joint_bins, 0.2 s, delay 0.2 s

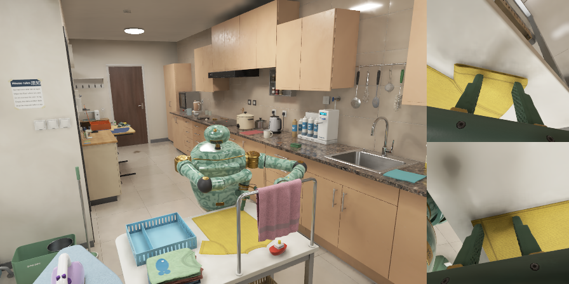R joints 96 -19 -95 100 -143 128 -36, 296 111 17, 7 -21 -98, 94 33 0, 45. L joints 91 68 -84 117 98 -75 33, 526 273 22, 30 -24 -92, 62 78 0, 45. Torso joints 196. Base. Camera 1888 -213 824, -97 10 -22, 11 99 -3

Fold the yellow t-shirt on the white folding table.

128 129 127 128 128 127 128 104 127 127 128 128 127 129 128 104 128 128 128 128
